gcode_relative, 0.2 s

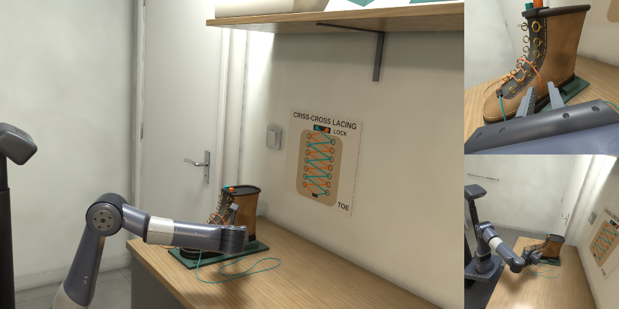R 554 -77 95, 49 82 -31, 87 -46 17, 28. Base. Camera -205 -1167 642, 56 80 -21, 83 -56 6

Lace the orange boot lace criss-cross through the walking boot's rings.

G4 P0
